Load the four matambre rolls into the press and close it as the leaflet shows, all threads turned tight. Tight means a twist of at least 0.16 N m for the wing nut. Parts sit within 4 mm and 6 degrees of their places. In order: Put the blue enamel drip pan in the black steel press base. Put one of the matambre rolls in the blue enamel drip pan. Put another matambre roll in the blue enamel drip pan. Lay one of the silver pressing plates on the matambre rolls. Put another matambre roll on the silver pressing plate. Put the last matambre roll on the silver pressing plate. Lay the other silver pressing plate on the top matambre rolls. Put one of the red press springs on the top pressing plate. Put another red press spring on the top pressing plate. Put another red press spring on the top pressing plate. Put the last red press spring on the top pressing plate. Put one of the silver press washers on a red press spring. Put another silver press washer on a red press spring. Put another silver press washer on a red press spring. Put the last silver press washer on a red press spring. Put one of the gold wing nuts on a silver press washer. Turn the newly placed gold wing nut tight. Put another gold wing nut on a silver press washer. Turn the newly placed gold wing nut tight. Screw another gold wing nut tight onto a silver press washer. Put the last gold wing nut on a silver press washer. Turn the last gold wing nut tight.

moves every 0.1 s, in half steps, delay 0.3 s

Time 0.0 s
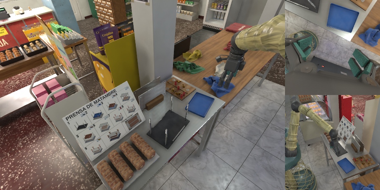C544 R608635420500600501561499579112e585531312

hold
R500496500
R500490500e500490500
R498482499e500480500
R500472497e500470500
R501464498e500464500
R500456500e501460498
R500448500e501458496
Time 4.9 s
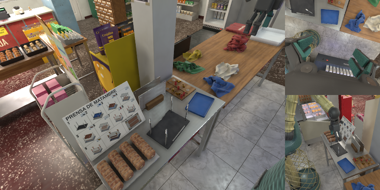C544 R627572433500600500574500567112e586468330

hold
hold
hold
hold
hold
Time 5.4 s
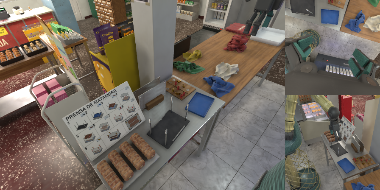C544 R627572433500600500574499567112e585468330

hold
E500512
E501533
E501550
E501549
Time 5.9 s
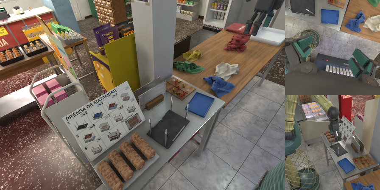C544 R627572433500600501574499567112e586468330

hold
hold
hold
hold
hold
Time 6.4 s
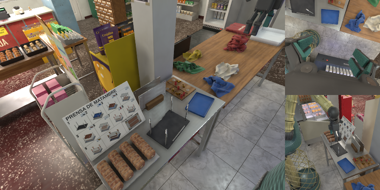C544 R627572433500600501574499567112e586468330

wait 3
R498502499
R496506503
R494512508501500503500
R490518511
R488522514503500504500
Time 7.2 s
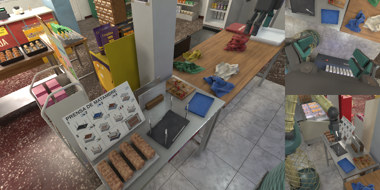C544 R626573433500600501574499567112e585468330

R485528517503500504500
R482532518503500504500e518498522
R478538520504500506500
R477542524505502507500
R474548525505502507500
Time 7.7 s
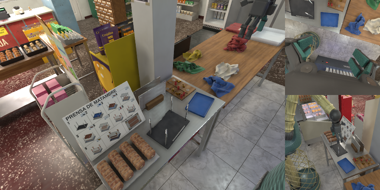C544 R623580437497600502574501567112e588468335

R469550527504502509500e528502537
R464554527504502511500e533502541
R462558526504504511500e532506543
R460562525505504512500e532508543
R456562525507506513500e535508547
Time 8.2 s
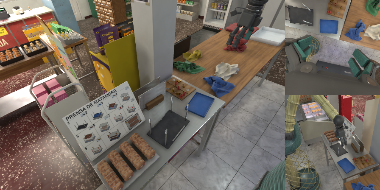C544 R614593444489599506575504566112e594470345

R452562523505506512500e538510549
R449564521505508512500e541512552
R447566520506510514500
R445564519505512516500
R444562517505512516500e548520556
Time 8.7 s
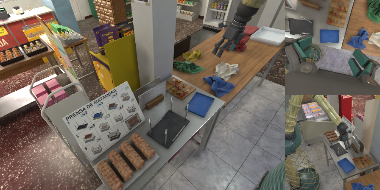C544 R602611451479597511578510562112e602473359

R441560515506514514500e552522556
R443558511504516513500e555526555
R442554509503518515500e557528556
R443550507503520517500e560530558
R444546505501522516500e563534557
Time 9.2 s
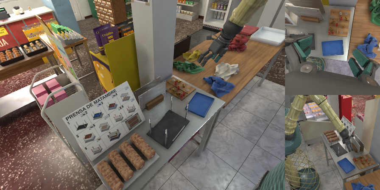C544 R586629456469593518583518552112e614479374

R445542503500524513500e566538556
R448536501500524513500e567540554
R451532500497526514500e569542553
R454528497495526513500
R459522497495528511500
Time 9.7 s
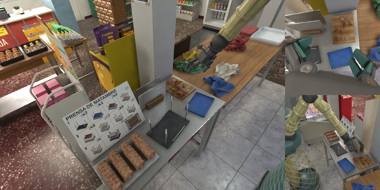C544 R571641458461588526589530534112e628489389

R464518495495528511500
R468514493493528510500e580556545
R475508492491528509500e574556540
R478504491489528508500e572556534
R480502490488528505500e569560533
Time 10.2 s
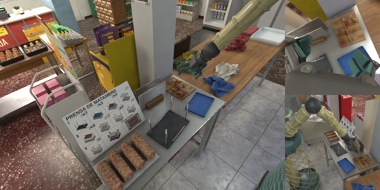C544 R560648457460586531591540507112e645502401

R476500490492520498500e555564533
R465500494500508491500e534566535
R464502495503502486500e518568536
R474500498503502486500e519568532
R489496499500504487500e530570529
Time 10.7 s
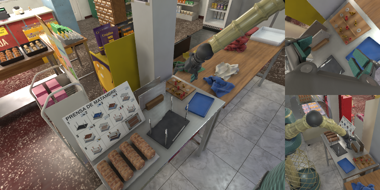C544 R553648454466588533590540485112e660518411

R508494497495508488500e542570524
R524496497490514493500e553568516
R533498497487516495500e558562509
R538496497487516495500e555558506
R541492498487514495500e555554501
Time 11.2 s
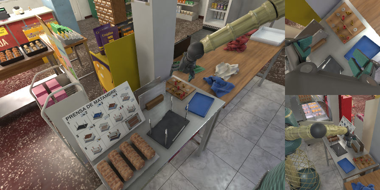C544 R553648454480592532593528477112e669537418

R544490498487514495500e553552498
R547490497488514494500e549546496
R548488498488514494500e548542493
R548488498488512494500e547542492
R548488498489510495500e546540490
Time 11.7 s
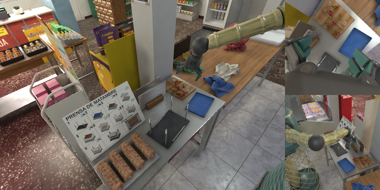C544 R565646454488597522590520461112e684552418

R548488498489510495500e544538489
R548488498488510496500e540532487
R546488499489508495500e536524487
R542486497489508495500e533528488
R540488496491508495500e529522488
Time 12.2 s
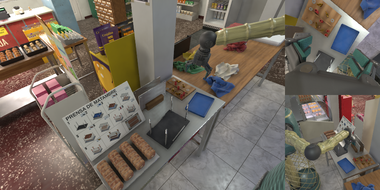C544 R579643454494599512586511450112e696562415

R538488495493506496500e527516487
R534490495493504496500e523518489
R529490497493504496500e521514490
R526492497495504497500e515512492
R521492497496504498500e515512492
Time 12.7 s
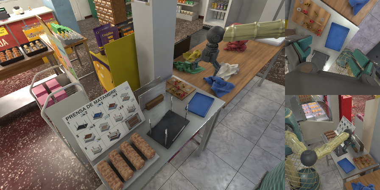C544 R590639453498600504583504444112e705569411

R517494497496502498500e509510496
R513496497
R506496496499502497500
hold
R498498499500500500500
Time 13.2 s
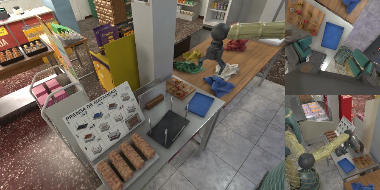C544 R596638453499600500581501442112e709571409

hold
hold
hold
hold
hold
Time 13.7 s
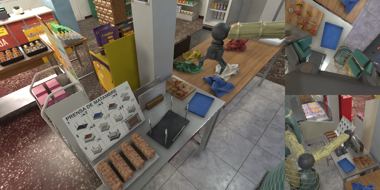C544 R596638453500600500581500441112e709571409

R497498496
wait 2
R499500497500500500460
R503504490500500500460
R506514483500500500460
R510538476500500500460
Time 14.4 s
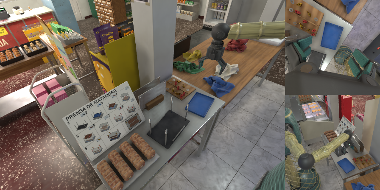C544 R596638452500600500581500442112e709571409

R514564469500500500460
R515580465500500500460
R515584465500500500460
R516588463500500500464
R515586465
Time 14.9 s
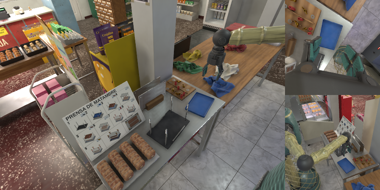C544 R599648447500600500581500442067e712575407

R515588467
R514588469
R513588471
R511584474
R506568483e489514508
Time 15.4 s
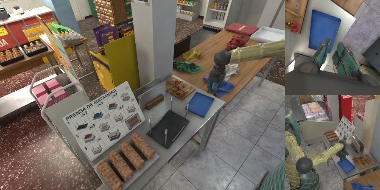C544 R603673438500600500581500442022e714579406

R502548492e489512508
R502524496e494508504
R500506500
hold
hold
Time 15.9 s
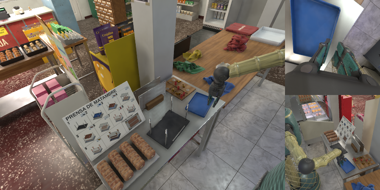C544 R605692433500600500581500442022e711582408

R499516506
R498534513
R498544513
R498544508
R501536503
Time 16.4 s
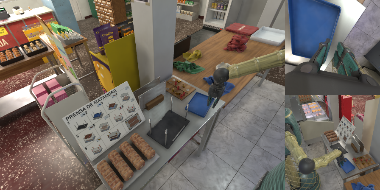C544 R605695434500600500581500442022e709583409

R500524500
R498512499
hold
R501502498
hold
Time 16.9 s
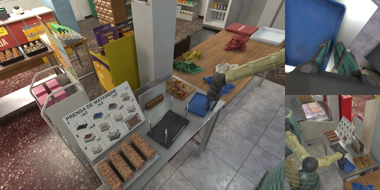C544 R605705436500600500581500442022e705584412

hold
R498498499
R498494499498500499478
hold
hold
R501498498
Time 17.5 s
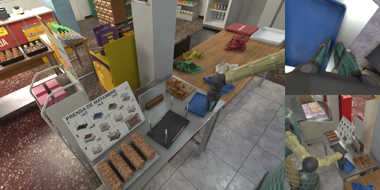C544 R605705436500600500581500442022e705584412

hold
R499490497
R498478499
R498458499
R498436499
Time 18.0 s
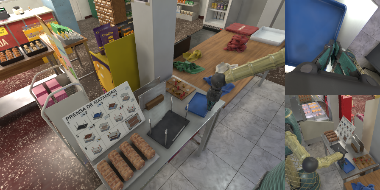C544 R605704436500600500581500442002e706584412

R497412496
R495400497502502501500
R486396493
R478396486500502500500
R465402476e500490500
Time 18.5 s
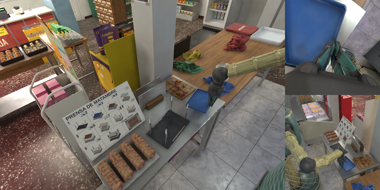C544 R605688436500600500581500441003e713581407

R453410469500502500500
R442426459500502500500
R430436453500502500500
R422452447
R417466442501502503500
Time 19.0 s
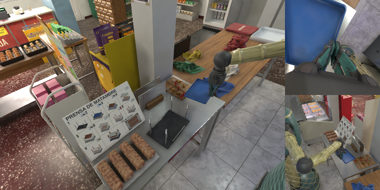C544 R597662430500600500580500440003e710576408

R415478441501502503500
R415486441499502502500e414480537
R414492440500502500500
R414498440502502501500
R414498440501502503500
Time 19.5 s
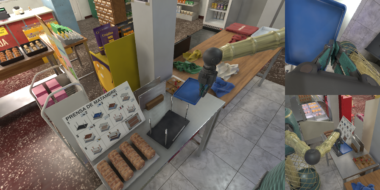C544 R575652415500600500579500438003e690568419

R415500439
R416506440501502503500e398492520
R421514444
R439520458499502502500
R461522471
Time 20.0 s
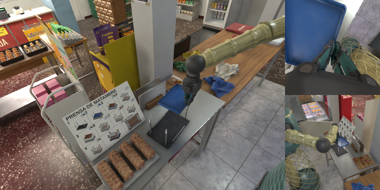C544 R551652398501600500577500437003e661562426

R482514486
hold
R500498500
hold
R501502498504500502500
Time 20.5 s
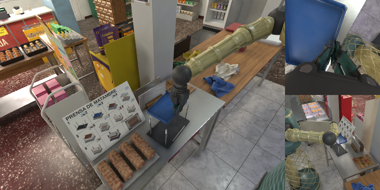C544 R539657390500600500577500436003e648563428

R505512494505500503500
R511528488508500506500
R510552489
R506572492503500504500e493540505
R503584495e484548505
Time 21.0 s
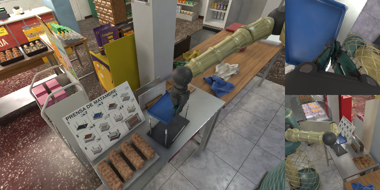C544 R540659389499600502577502436003e648564428

R503588495e484546505
R505586496e480542503
R505580496e481546502
R503564495
R502546496
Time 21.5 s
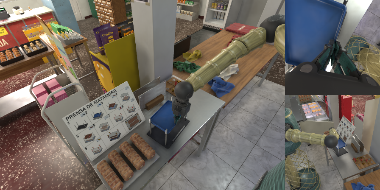C544 R541681387497600504577505436003e643576430

R501520498
R501504498
hold
hold
hold
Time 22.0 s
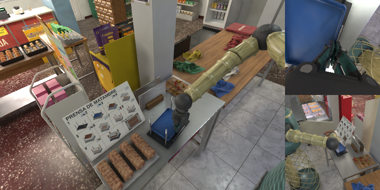C544 R542694387497600504577505436003e641581430

hold
R502498501
hold
hold
hold
R500512496
